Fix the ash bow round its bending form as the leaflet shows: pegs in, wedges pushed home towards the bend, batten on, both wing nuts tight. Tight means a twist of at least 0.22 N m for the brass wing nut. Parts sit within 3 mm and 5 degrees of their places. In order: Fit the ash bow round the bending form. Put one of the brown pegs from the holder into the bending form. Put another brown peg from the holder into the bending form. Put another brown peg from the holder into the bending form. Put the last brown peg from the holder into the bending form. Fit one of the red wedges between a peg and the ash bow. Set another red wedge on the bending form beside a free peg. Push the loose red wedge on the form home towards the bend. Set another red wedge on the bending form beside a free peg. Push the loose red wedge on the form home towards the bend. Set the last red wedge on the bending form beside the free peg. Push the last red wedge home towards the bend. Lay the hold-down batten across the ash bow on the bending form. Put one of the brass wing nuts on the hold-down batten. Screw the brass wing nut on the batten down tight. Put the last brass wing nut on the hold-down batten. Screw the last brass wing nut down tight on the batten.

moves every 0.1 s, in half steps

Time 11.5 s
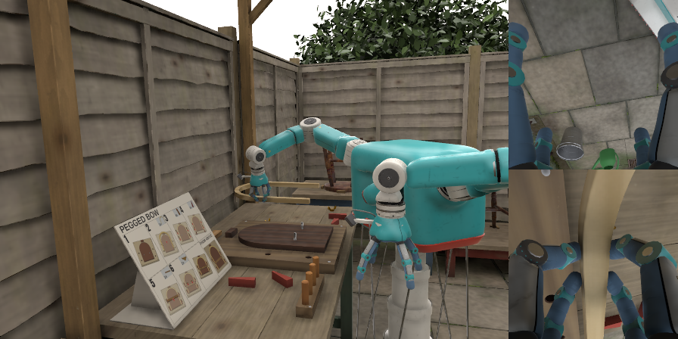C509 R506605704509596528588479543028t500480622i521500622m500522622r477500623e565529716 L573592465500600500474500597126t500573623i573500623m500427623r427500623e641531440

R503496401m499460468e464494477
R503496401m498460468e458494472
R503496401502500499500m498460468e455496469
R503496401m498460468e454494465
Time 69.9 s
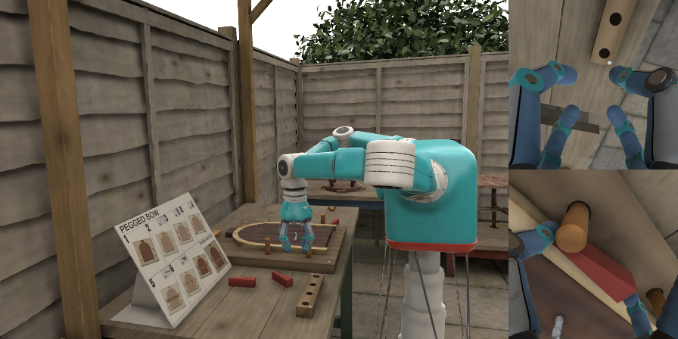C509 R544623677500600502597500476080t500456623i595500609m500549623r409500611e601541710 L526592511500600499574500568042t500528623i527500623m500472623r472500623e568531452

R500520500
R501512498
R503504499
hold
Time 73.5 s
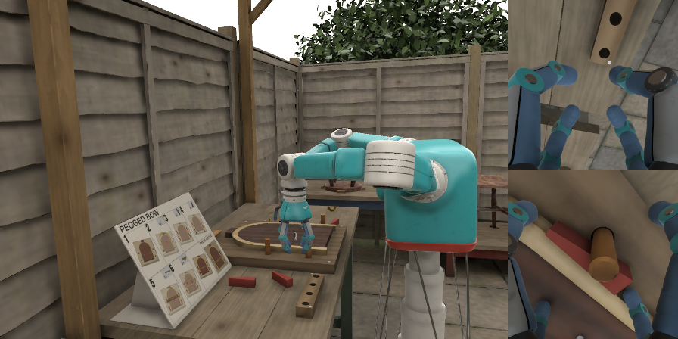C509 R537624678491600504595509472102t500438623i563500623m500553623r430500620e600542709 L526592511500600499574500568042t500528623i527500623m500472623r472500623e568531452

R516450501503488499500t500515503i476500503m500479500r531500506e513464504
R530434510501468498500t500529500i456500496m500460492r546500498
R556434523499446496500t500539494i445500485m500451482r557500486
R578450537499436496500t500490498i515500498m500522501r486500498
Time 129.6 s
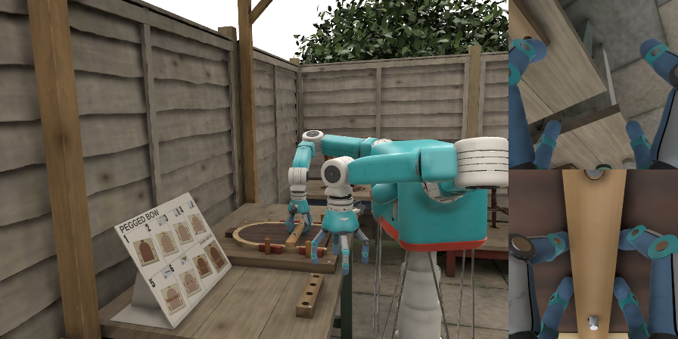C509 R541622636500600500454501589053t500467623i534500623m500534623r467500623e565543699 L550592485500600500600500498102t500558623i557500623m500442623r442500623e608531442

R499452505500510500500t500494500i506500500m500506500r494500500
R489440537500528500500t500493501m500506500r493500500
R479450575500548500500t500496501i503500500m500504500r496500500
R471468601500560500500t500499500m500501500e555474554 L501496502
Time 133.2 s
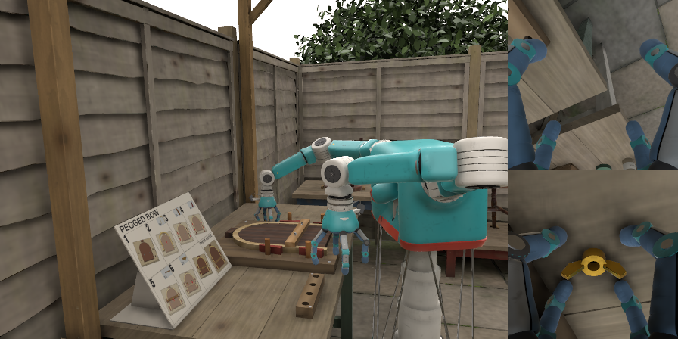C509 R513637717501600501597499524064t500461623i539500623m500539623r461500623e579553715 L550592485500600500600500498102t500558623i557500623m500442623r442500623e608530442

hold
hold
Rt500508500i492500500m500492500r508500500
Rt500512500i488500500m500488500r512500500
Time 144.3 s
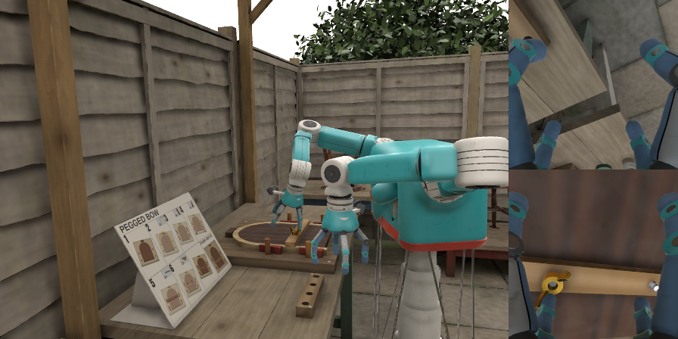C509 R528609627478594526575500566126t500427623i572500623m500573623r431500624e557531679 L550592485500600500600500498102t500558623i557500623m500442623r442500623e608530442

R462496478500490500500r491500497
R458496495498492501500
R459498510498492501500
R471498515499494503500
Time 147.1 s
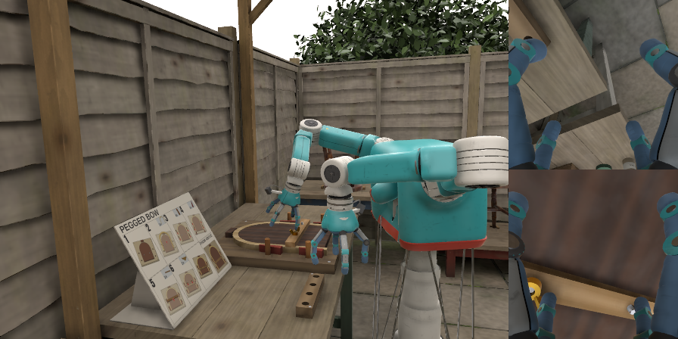C509 R526609632472594520559500580126t500427623i572500623m500573623r433500626e559530685 L549592485500600500600500498102t500558623i557500623m500442623r442500623e608530442

R513498460502488499500r493500497
R498498457501490497500r492500497
R485496458499490498500r491500496
R471496466498492501500r492500497
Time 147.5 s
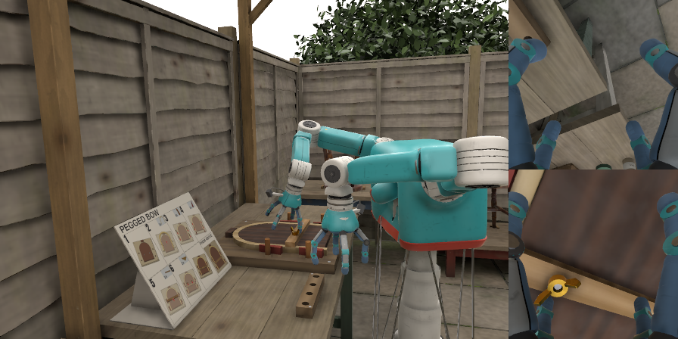C509 R525610623472594518552499585126t500427623i572500623m500573623r427500623e557531679 L550592485500600500600500498102t500558623i557500623m500442623r442500623e608530442

R463496477499492503500r494500497
R459496494498490501500
R461496509498490501500r501500500
R471498522500492500500r504500502
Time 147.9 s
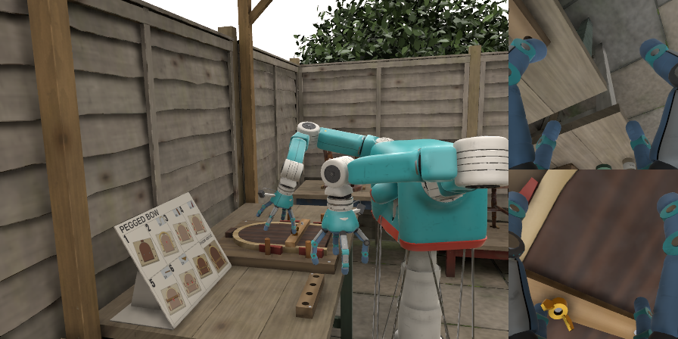C509 R516610623470594516546500589126t500427623i572500623m500573623r420500619e556532677 L550592485500600500600500498102t500558623i557500623m500442623r442500623e608530442

R483498531500492500500r506500503
R497498534501490502500r508500504
R510498533501490502500r509500504
R525498527500490500500r509500504
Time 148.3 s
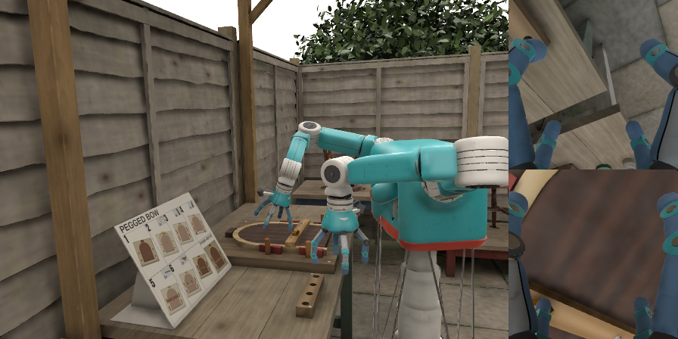C509 R516610629468594514541501591126t500427623i572500623m500573623r427500623e558532683 L549592485500600500600500498102t500558623i557500623m500442623r442500623e608530442

R533500517502490499500r506500502
R538500501502490499500r503500501e508486509
R538498485500490500500r499500500e501488495
R531496470500488500500r496500499e496498489
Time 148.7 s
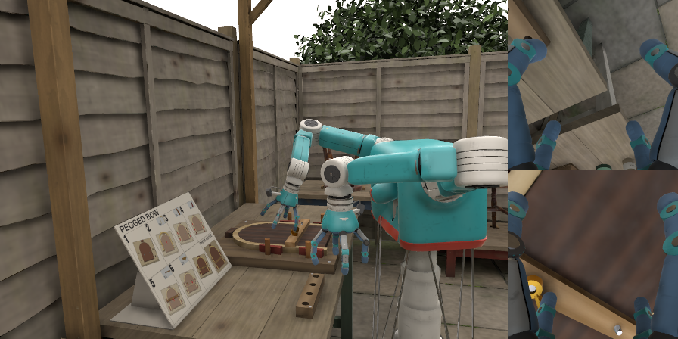C509 R523610628468594512534500594126t500427623i572500623m500573623r434500626e560530685 L549592485500600500600500498102t500558623i557500623m500442623r442500623e608530442

R522498462500490500500r494500498e490502478
R505498458500490500500r492500497
R496498458500490500500r491500496
R500496477r492500496
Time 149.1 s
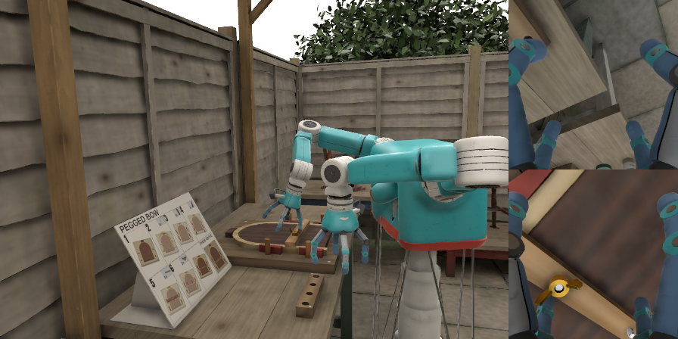C509 R524610620467594510527499596126t500427623i572500623m500573623r428500623e557531680 L550592485500600500600500498102t500558623i557500623m500442623r442500623e608530442

R507496496r493500497
R508496505
Rr500500501
R503498501r503500501
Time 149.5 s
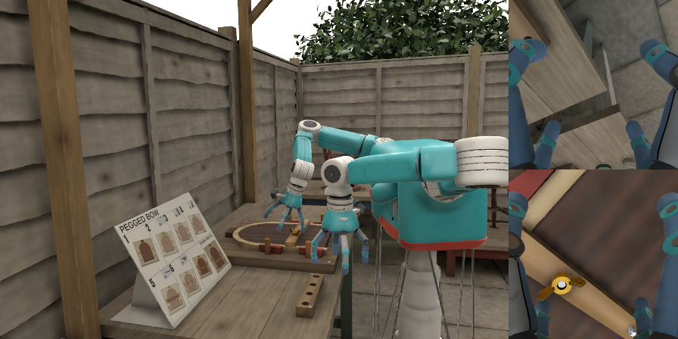C509 R525610620467594509527500596126t500427623i572500623m500573623r424500622e557531680 L550592485500600500600500498102t500558623i557500623m500442623r442500623e608530442

Rr504500502
R503498501499498498500t500505500i495500500m500496500r507500501
R513502499496490486500t500513500i488500500m500488500r513500500
R523508496493482472500t500512500i488500500r512500500
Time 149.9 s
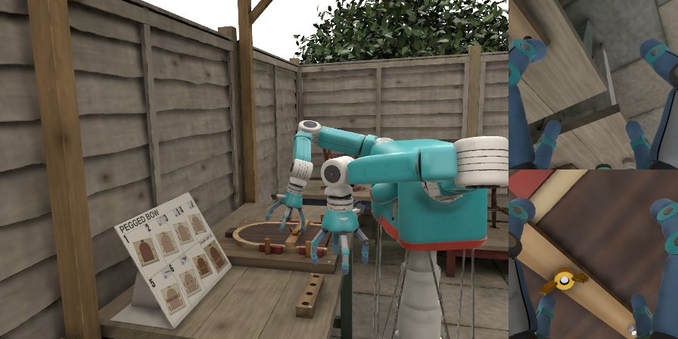C509 R527611620473596506522500597116t500436623i564500624m500565624r435500624e558531681 L550592485500600500600500498102t500558623i557500623m500442623r442500623e608530442

R529512494493478465500t500510500i489500500m500490500r511500500
R531512493495478464500t500506500i489500500m500490500r511500500
R534514494496482470500t500505500i489500500m500489500r511500500
R531512493498486478500t500505500i489500500m500490500r511500500
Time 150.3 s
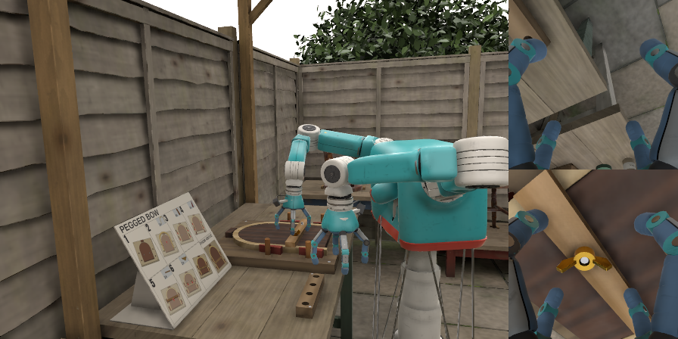C509 R534614619496600500508500600095t500444623i551500623m500553624r448500623e557535683 L549592485500600500600500498102t500558623i557500623m500442623r442500623e608530442

R520506498499492487500t500506500i489500500m500490500r511500500
R507500500500498496500t500507500i488500500m500489500r511500500
R501498502t500508500i488500500m500489500r512500500
R500498500500498500500t500509500i488500500m500488500r512500500
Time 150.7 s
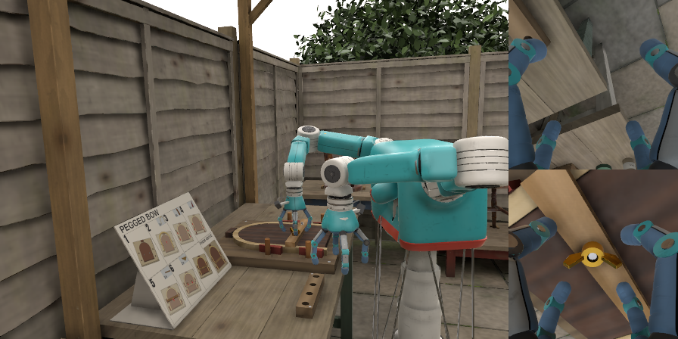C509 R536615619500600500506500600074t500453623i538500623m500541624r461500623e557536683 L550592485500600500600500498102t500558623i557500623m500442623r442500623e608530442

R502498499500498500500t500508500i488500500m500488500r512500500
Rt500511500i494500500m500487500r511500500
Rt500512500i494500500m500494500r506500500
Rt500512500m500495500r504500500
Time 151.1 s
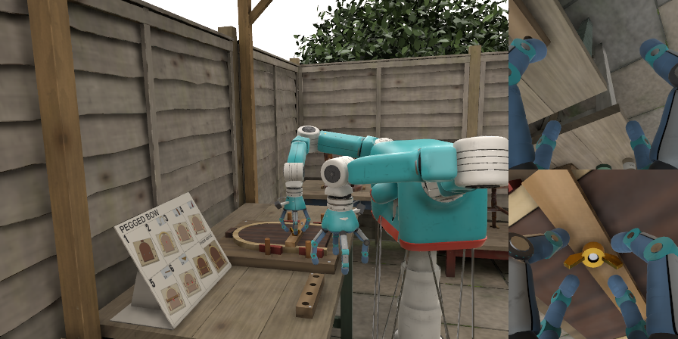C509 R536615618500600500505500600050t500466623i529500623m500529624r472500624e557537683 L550592485500600500600500498102t500558623i557500623m500442623r442500623e608530442

Rt500504499i492500498m500492498r508500498
Rt500514495i477500490m500476490r523500490
R501504502t500504499i494500498m500494498r505500498
R501512502t500514495i485500493m500485493r514500493
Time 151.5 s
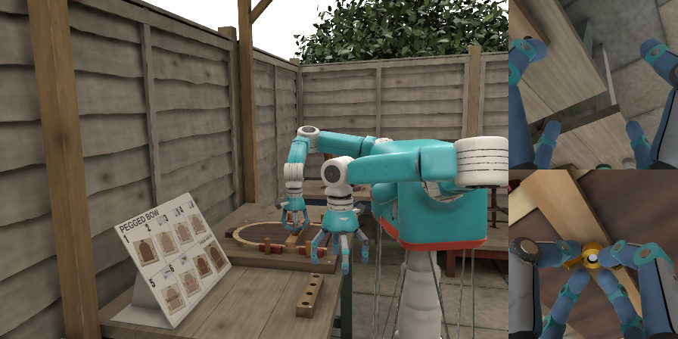C509 R536616619500600500505500600026t500476621i515500619m500515619r485500619e557537683 L550592485500600500600500498102t500558623i557500623m500442623r442500623e608530442

R502510499500502500500t500497503i512500505m500512505r487500505
R502502499m500512504
Rt500493503i514500505
Ri507500502
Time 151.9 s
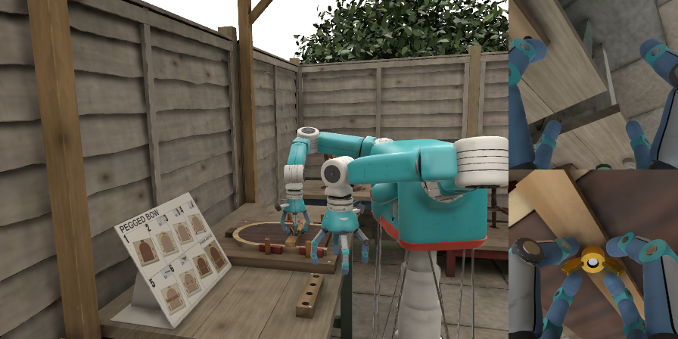C509 R536617619500600500506500600038t500474623i526500623m500525623r475500623e557538683 L550592485500600500600500498102t500558623i557500623m500442623r442500623e608530442

Rt500505500i496500500m500496500r504500500
R502502499t500512500i488500500m500489500r512500500
R503504501t500512500i487500500m500488500r512500500
R503504501500502500500t500502499i496500499m500497499r504500499
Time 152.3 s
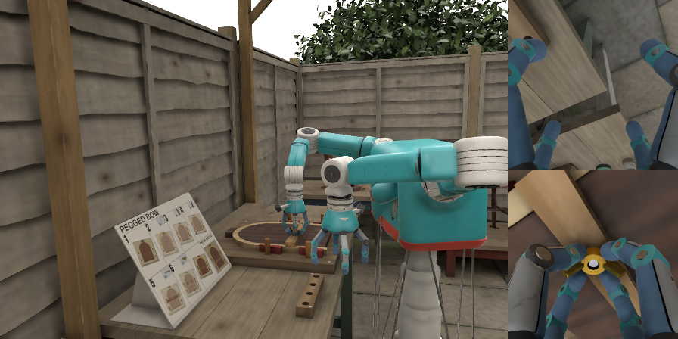C509 R536618618500600500506500600020t500483624i518500624m500517623r483500624e557538683 L549592485500600500600500498102t500558623i557500623m500442623r442500623e608530442

Rt500505497i491500496m500492496r509500496
R501500502500504500500t500511494i485500491m500487492r514500492
R503498501500508500500t500509496i487500494m500489495r511500494
R502496499500516500500m500492496r509500495
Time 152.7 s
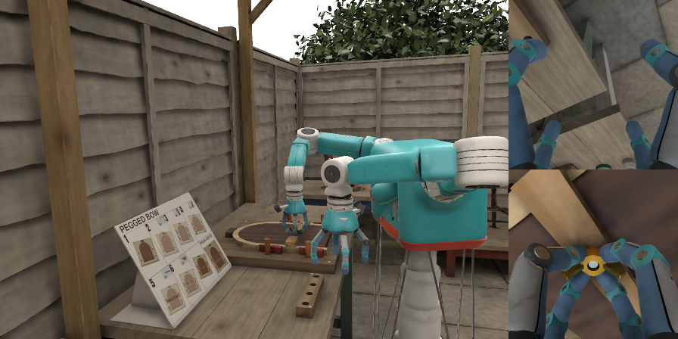C509 R536618619500600500511500599017t500483622i517500622m500514621r486500621e557539683 L549592485500600500600500498102t500558623i557500623m500442623r442500623e608530442

R500496500501522502500
R500496500501516502500
Rt500510495i487500493m500490495r511500494
Rt500511495i485500492m500488494r513500493
Rt500512494i483499491m500487493r515500492
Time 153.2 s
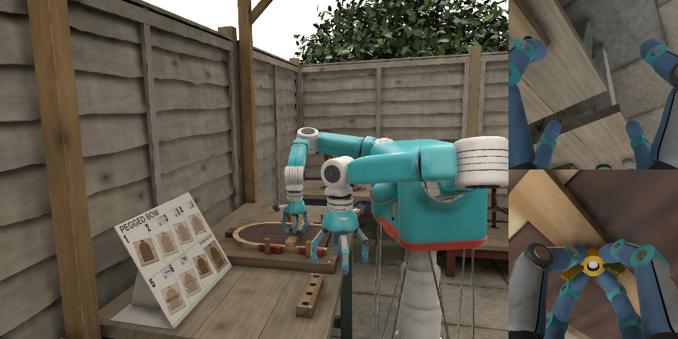C509 R536618618500600500520500598016t500484622i516500622m500514621r486500621e557538682 L549592485500600500600500498102t500558623i557500623m500442623r442500623e608530442

R501496502500508500500i484499491
R501496502500540500500i484499491r514499492e501490497
R501496502498574501500i484499491r514499492
R501496502500592500500
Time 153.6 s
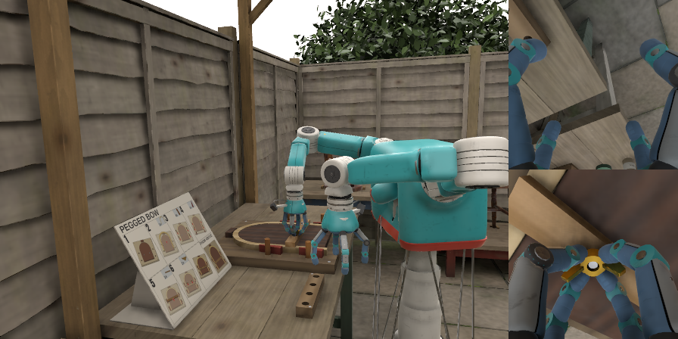C509 R536618618500600500545500589016t500484622i516500622m500513621r486500621e557537682 L550592485500600500600500498102t500558623i557500623m500442623r442500623e608530442

R501496502500596500500
R501496502500596500500i485499492m500487493r515499492
R501496502500596500500
R502496503500598500500e501490497
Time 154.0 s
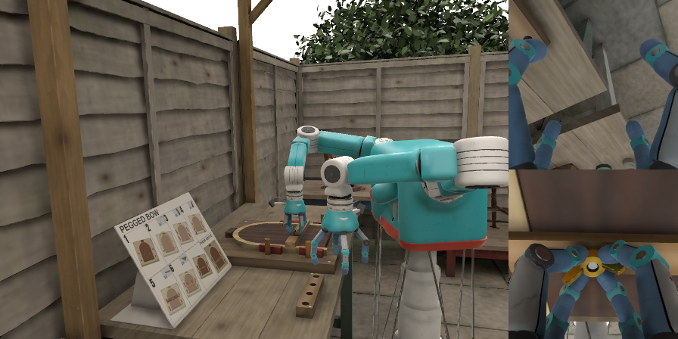C509 R536618618500600500592500540015t500485622i515500622m500514621r486500622e557537682 L549592485500600500600500498102t500558623i557500623m500442623r442500623e608530442

R504496502500592500500i486499492m500486492r515499491
R504496502500562500500i486499493r516499491
R504496502500532500500
hold
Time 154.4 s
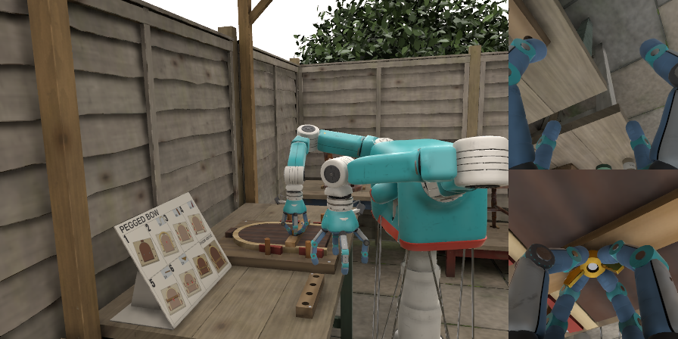C509 R536618618499600500600501496015t500485622i515500622m500514621r485500622e557536681 L549592485500600500600500498102t500558623i557500623m500442623r442500623e608530442

hold
hold
Rt500505498i493499497m500492496r508499496
R504496502501506497500t500501500i499500500m500499500r501500500
R504496502501504497500t500498500i502500500m500501500r499500500
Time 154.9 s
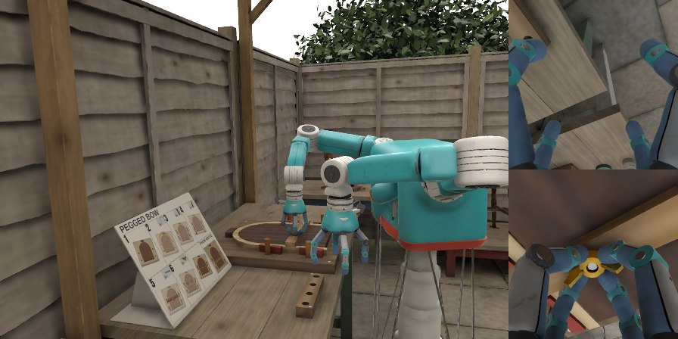C509 R536618618500600500600500494017t500484622i515500622m500515622r484500622e557535681 L549592485500600500600500498102t500558623i557500623m500442623r442500623e608530442

R503498501500502500500t500497500i503500500m500502500r498500500
Rt500496500i504500500m500503500r497500500
R504492502t500492500i510500500m500509500r491500500
R504470502t500492500i514500501m500510501r487500501
